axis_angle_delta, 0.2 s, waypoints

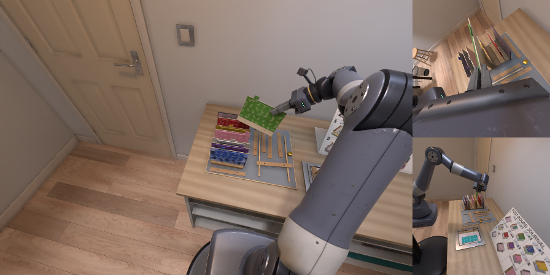R 574 25 275, 1 72 -69, 96 -21 -21, 5. Base. Camera 16 170 731, 62 14 -77, 22 -97 0

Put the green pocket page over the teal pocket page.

position: -1.7 -3.5 -0.7; rotation: 0.51 0.56 -0.65 9.5; gripper: 0.0
base: 0.0 0.0 0.0
